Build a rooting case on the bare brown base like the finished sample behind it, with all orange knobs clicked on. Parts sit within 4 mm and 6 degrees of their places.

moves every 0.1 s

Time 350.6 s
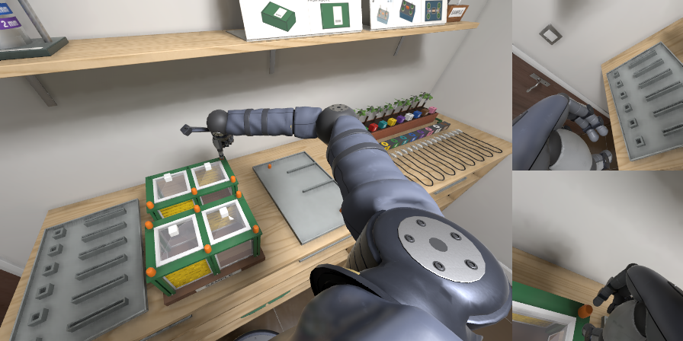C543 R466615396500600503484497599014t515527624i515568626m507543574r490540566l479540559e549556348 L371583241500600500563500422018t515470624i524437625m506436626r490460566l478461559e391547142 E462544

R497508509t500503500i501492499
R498512506i500495500e496500500
R500514502t500503500i500495500e497502500
R501508500t500503500i500497500
R500503499
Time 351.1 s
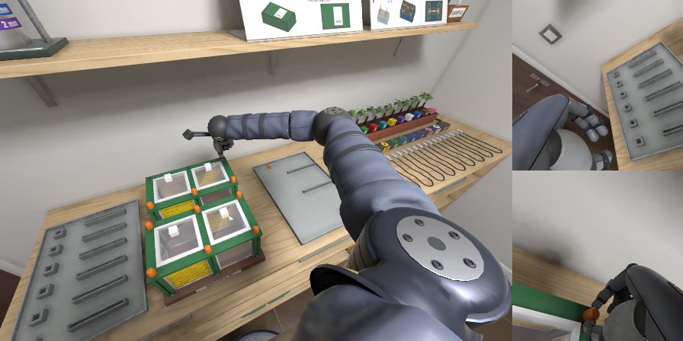C543 R466620398500600503484497599007t515530624i515562626m507543574r490540566l479540559e547558348 L371583241500600500563500422018t515470624i524437625m506436626r490460566l478461559e392547142 E462544

Rt499503500
Rt500502500i501495499
R500500500t501508498i502489497m500500498r500501498l500500498
Rt502514495i503483494m500500497r500500497
R500497500t501515495m500500497l501500497
R500494500t501515495m500500497r500500497
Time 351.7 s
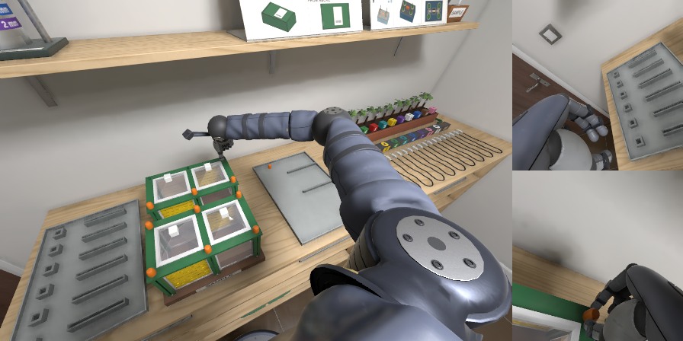C543 R466620398500600503484497599004t515532624i516559625m507543571r490540563l479540557e547558348 L371583241500600500563500422018t515470624i524437625m506436626r490460566l478461559e392547142 E462544

R500494500m500500497r500500497l501501498
Rm500500497l500500498
R500498499t501514496i502486495m500500497r500500497l500500498
R500497499t501513496m500500497l500500498
Ri502487496m500500497r500501497l500501498
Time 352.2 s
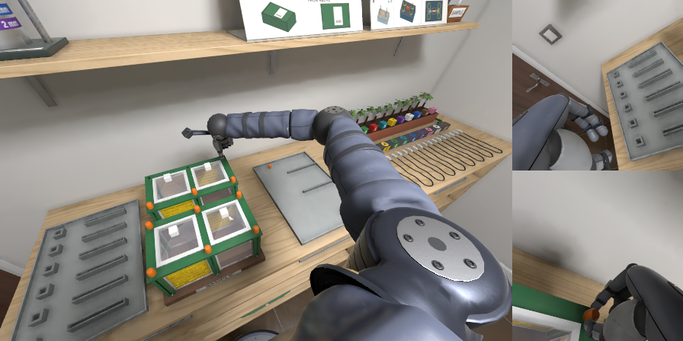C543 R466619398500600503484497599004t515532624i516559625m507544566r491540559l479540553e547557348 L371583241500600500563500422018t515470624i524437625m506436626r490460566l478461559e392547142 E462544

Rt501511497i502488496m500500497l500501498
Rt501510497i501489496l500501498
R500500500t501508498i501491497m500501498r499501499
Rt501507498i501493498l500501499
R501501500t501506498i501494498r499502499
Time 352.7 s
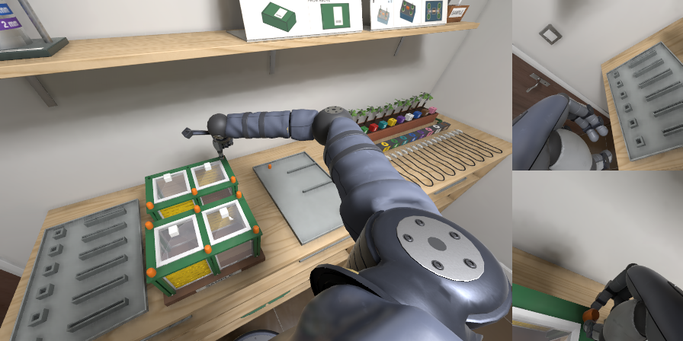C543 R466619398500600503484497599005t515532624i516559625m507545563r490541557l478542551e547558348 L371583241500600500563500422018t515470624i524437625m506436626r490460566l478461559e392547142 E462544

R501502500i501495498r500501500
R500503499t501505499m500500501l501499501
R500502499t501508498i501493498m500500502r500500501
R500502500t500504499i500496499m500500501l500500501
Rt500499500i500499500m500500499r500500499l500501499
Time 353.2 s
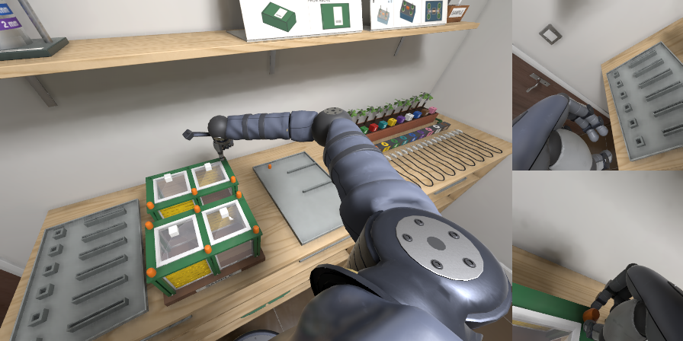C543 R466621398500600503484497599006t515532624i516560625m507545565r490542557l478541552e547558348 L371583241500600500563500422018t515470624i524437625m506436626r490460566l478461559e392547142 E462544

R500500499t500498500i500501500r500500499
Rt500497500i500503500l500500499
Rt500496500i499504500
Ri499506500m500500502r500499502l500499501
Rt500498500m500499505l501497503
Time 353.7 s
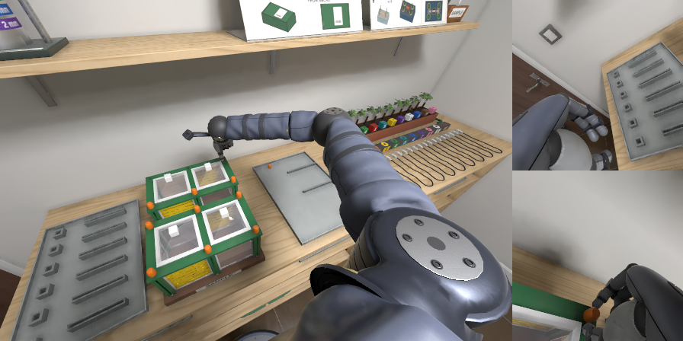C543 R466621398500600503484497599012t515527624i515564626m507545563r490542557l478542551e547558348 L371583241500600500563500422018t515470624i524437625m506436626r490460566l478461559e392547142 E462544

Rm500499504r500499506l500499504
Rm499499507r500499504l500499503
Rl500500502
R500496500m499500505r500500502l500500503
R500489500m500500502r500500502
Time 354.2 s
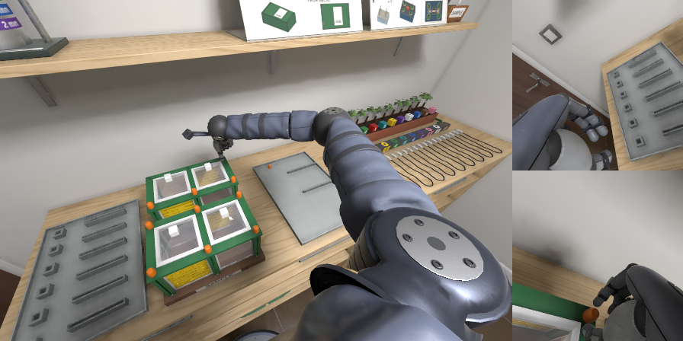C543 R466619398500600503484497599014t515526624i515567626m506543572r490540563l478540556e547558348 L371583241500600500563500422018t515470624i524437625m506436626r490460566l478461559e392547142 E462544

R503480501m500500502r500500502l500500503
R508471503500501500500r500500502l501500502
R514466506500502500500t500498501i500501500r500500502
R522466508499502500500m500501501r500500502e517484499
R529472512499503500500t500499500i500501500l500499501e523486496
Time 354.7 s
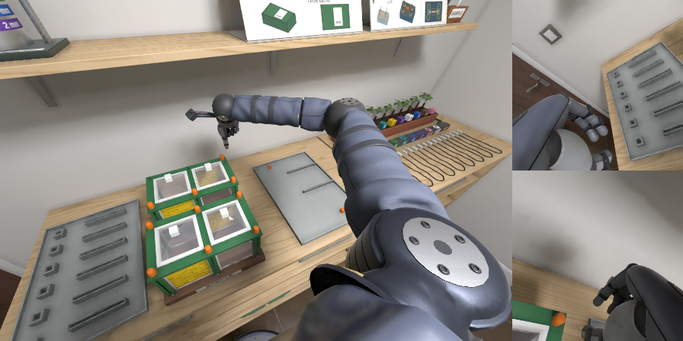C543 R473604401499600502486498599016t515525625i515568626m506543574r490540566l479540559e553553348 L371584241500600500563500422018t515470624i524437625m506436626r490460566l478461559e392547142 E462544

R535482515500503500500e524492496
R540494517500504500500e526498495
R543502519499504500500
R544509520499504500500
R543513520500503500500
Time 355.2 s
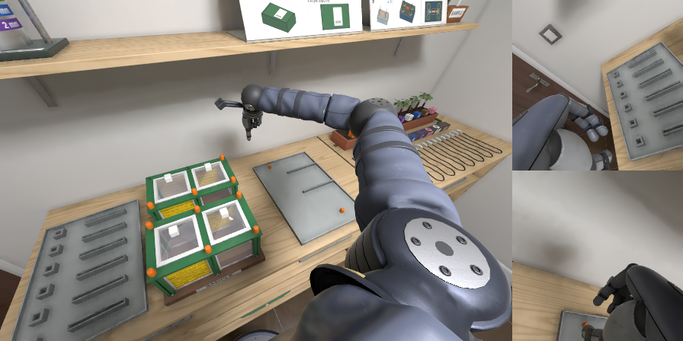C543 R496603411500600502493498600016t515525624i515569626m506544574r490540566l478539560e567551345 L371584241500600500563500422018t515470624i524437625m506436626r490460566l478461559e392547142 E462544

R538518520500503500500
R531526518500504500500
R523534517500504500500
R517541516500504499500e496510501
R513545516500504500500e492511502
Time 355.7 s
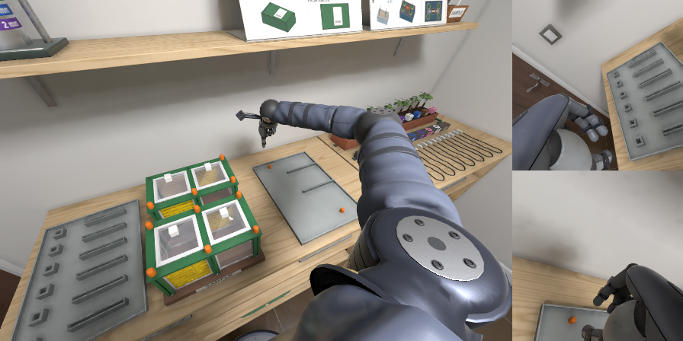C543 R510620420500600501500499600016t515525624i515569626m506544574r490540566l478539560e571556343 L371583241500600500563500422018t515470624i524437625m506436626r490460566l478461559e392547142 E462544

R512546515500503500500
R512547515500503500500
R512547515500504500500
R512545515500504500500
R511542514500503500500
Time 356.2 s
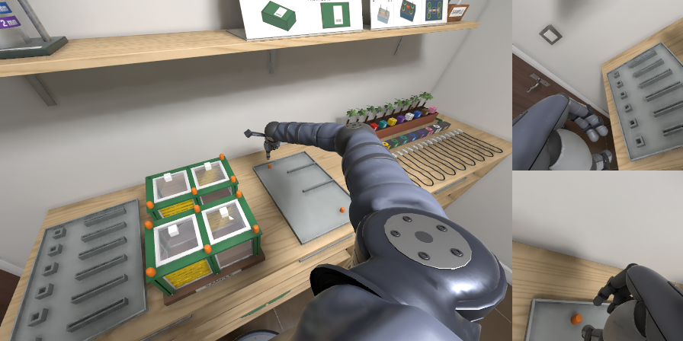C543 R516645429500600500507500600016t515525624i515569626m506544574r490540566l478539560e562566345 L371583241500600500563500422018t515470624i524437625m506436626r490460566l478461559e391547142 E462544

R509535511500503500500
R506525508
R504515505501501500500
R502506502
hold
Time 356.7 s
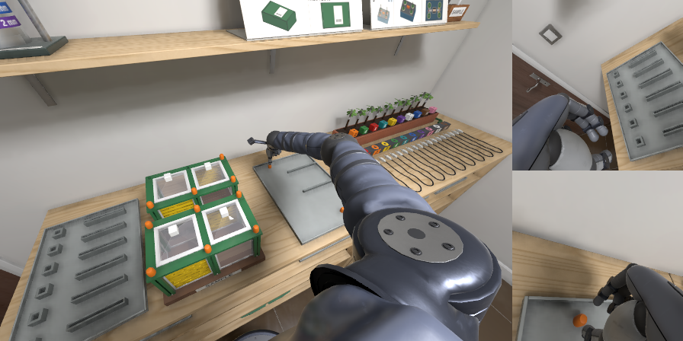C543 R519655432500600500509500600016t515525624i515569626m506544574r490540566l478539560e555573344 L371583241500600500563500422018t515470624i524437625m506436626r490460566l478461559e392547142 E462544

hold
hold
R500503500
R500507500
R500511500e491504500
R500513500
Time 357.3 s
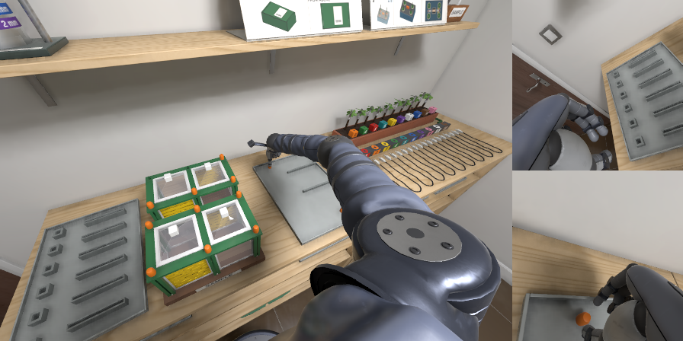C543 R519658432500600500509500600016t515525624i515569626m506544574r490540566l478539560e553575344 L371583241500600500563500422018t515470624i524437625m506436626r490460566l478461559e392547142 E462544

R500513500
R500512499t500504500i500495500
R500509500t500505500i500494500
R500506500i500494500
R500503500t500504500i500495500
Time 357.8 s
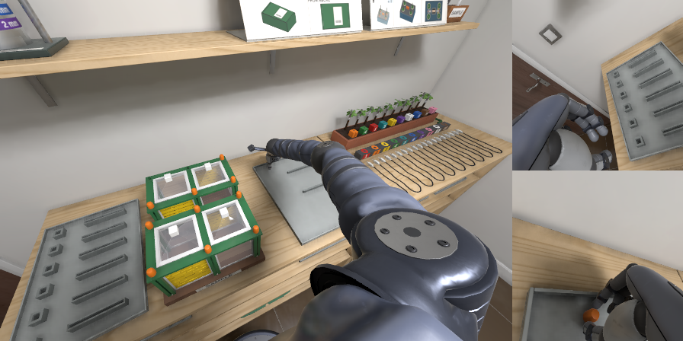C543 R519664432500600500509500600009t515530624i515563626m506544574r490540566l478539560e550579343 L371583241500600500563500422018t515470624i524437625m506436626r490460566l478461559e392547142 E462544

R500501500t500504500
Rt500501500i500497499
Rt500504499i501493498m500500499r500500499l501500499
Rt501508497i502489496m500500497r500500497l501500497
Rt501509497
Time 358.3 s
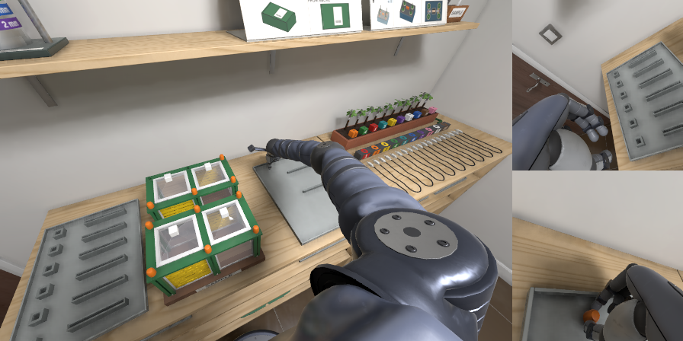C543 R519664432500600500509500600005t515531624i516559625m506544572r490540564l479539558e549579343 L371583241500600500563500422018t515470624i524437625m506436626r490460566l478461559e392547142 E462544

Rt501510497m500500497r500500497
Rm500500497r500500497l501501497
R500499500t502511498m500500497
R500495500m500500497r500500497
R499489499i501491498m500500497r500500497l500500498
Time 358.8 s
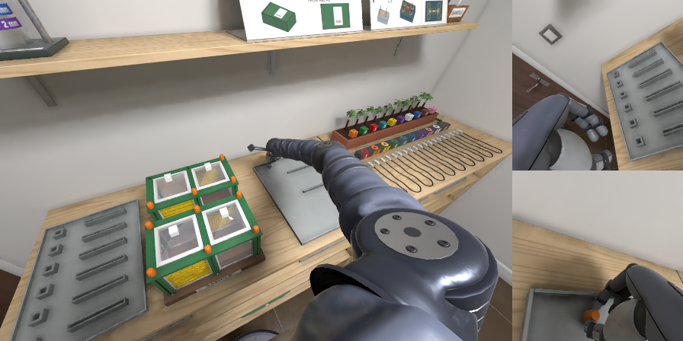C543 R519664432500600500509500600005t514532624i516559625m506544569r490540561l479540555e550578343 L371583241500600500563500422018t515470624i524437625m506436626r490460566l478461559e392547142 E462544

R495482497t502508497i501493498m500500497l500500498
R489476494500499500500t502504499i500495499m500500497r500501498
R481471491500498500500t502503499i501496499l500501499
R474468487500498500500i500496499m500500501r499502500l500501500
R469467485500497500500t501505499r499501501l500501501e503480505
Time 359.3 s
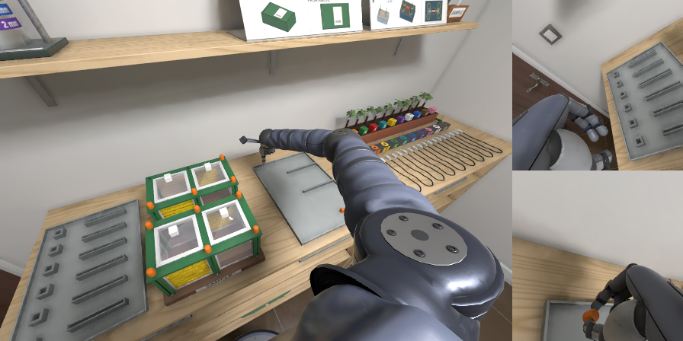C543 R509648427500600501507499600006t516531624i516560626m507544566r490541558l479541553e556570345 L371583241500600500563500422018t515470624i524437625m506436626r490460566l478461559e392547142 E462544

R466466484500496500500t501506499l500500501
R466466483499497500500t501506498i501494498
R466466483500497500500t501507498i501493498m500500499
R466466483500496500500r500501499l500500499
R466466483500496500500t501508498i501493498
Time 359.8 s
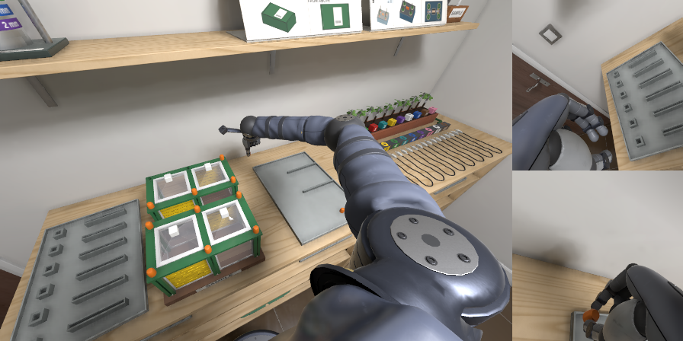C543 R492632419500600501501499600005t516531624i516560625m507544566r490542559l478541553e555562347 L371584241500600500563500422018t515470624i524437625m506436626r490460566l478461559e392547142 E462544

R465466483500497500500i501492498m500500499r500501498
R465466483500497500500m500501498l501501499e486485503
R465469483500497500500e483485503
R463472482500497500500
R461477480500496500500
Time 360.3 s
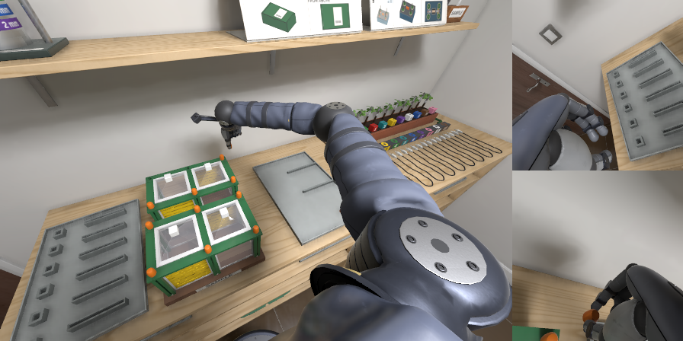C543 R473614409500600502495498600006t516531624i516559626m507545564r490543557l479542552e547555348 L371583241500600500563500422018t515470624i524437625m506436626r490460566l478461559e392547142 E462544

R460483478500496500500t500507498i501494498
R459491476500497500500t500506499m500499501
R458497474500497500500r500500501l500499501e468497499
R458504473500497500500t501506499m500499502e469498497
R459507473500497500500
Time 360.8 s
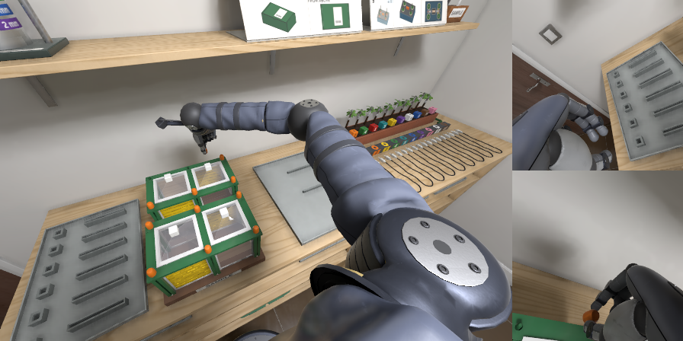C543 R448610394500600502488498599006t515531624i516559625m507544565r490542558l478541553e532553348 L371583241500600500563500422018t515470624i524437625m506436626r490460566l478461559e392547142 E462544

R463511473500497500500t502506499i501495499r500499501
R468512475500497500500t501505499i500496499l501500501
R475510480500497500500m500500501r500499501
R483506487m500500502r500500501
R491503493t501504499i501496499r500500501l500500501
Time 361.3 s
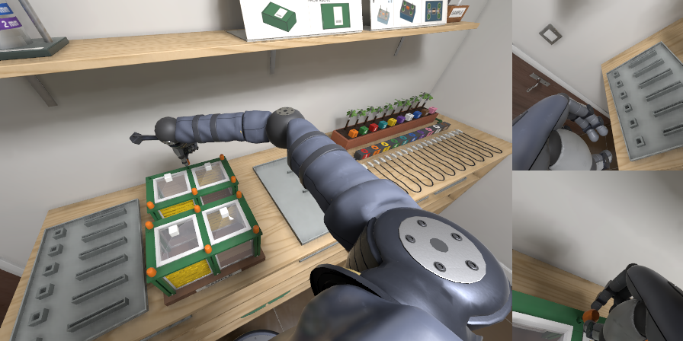C543 R434615384500600502484498599006t515531625i515560626m507544567r490542559l479541554e519557345 L371583241500600500563500422018t515470624i524437625m506436626r490460566l478461559e392547142 E462544

Rt501503499i500497499m500500502r500500502l500499502
Rt501502499m500500502
Rr500499502l500499502
Rt500504499m500500502
Rt501506499i501495499m500500501
